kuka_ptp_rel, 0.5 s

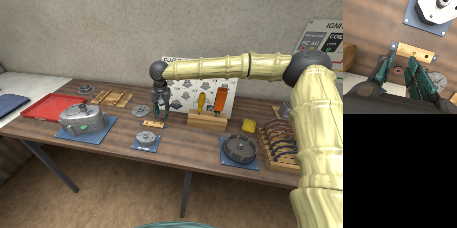R joints 105 31 75 104 101 80 -92, 716 -21 69, 1 1 -100, 30 95 1, 35. Torso joints 533. Base. Camera 134 -9 570, 75 -8 -65, -11 -99 0

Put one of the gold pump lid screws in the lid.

PTP_REL {A1 -1.58, A2 -0.18, A3 -1.42, A4 0.84, A5 -2.04, A6 -2.07, A7 1.04}
GRIP(20.4)
